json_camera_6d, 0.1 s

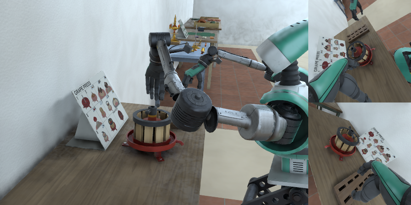R 193 -62 1740, -4 95 32, -93 8 -36, 54, tips 15 12 125, 23 81 126, 7 82 126, -10 40 66, -21 39 59. L 23 -20 1258, -2 100 1, 7 1 -100, 96, tips 15 12 123, 21 -106 124, 4 -106 125, -13 -107 122, -28 -104 102. Base. Camera 697, 4 -95 -32
{"right": {"position": [0.193, -0.062, 1.740], "rotation": [0.361, 0.314, -0.878, -0.932, 0.076, -0.356], "gripper": 0.054, "thumb": [0.015, 0.012, 0.125], "index": [0.023, 0.081, 0.126], "middle": [0.007, 0.082, 0.126], "ring": [-0.010, 0.040, 0.066], "little": [-0.021, 0.039, 0.059]}, "left": {"position": [0.023, -0.020, 1.258], "rotation": [0.997, 0.015, 0.070, 0.070, 0.013, -0.997], "gripper": 0.096, "thumb": [0.015, 0.012, 0.123], "index": [0.021, -0.106, 0.124], "middle": [0.004, -0.106, 0.125], "ring": [-0.013, -0.107, 0.122], "little": [-0.028, -0.104, 0.102]}, "base": [0.000, 0.000, 0.000]}

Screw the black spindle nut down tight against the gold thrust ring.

{"done": true}
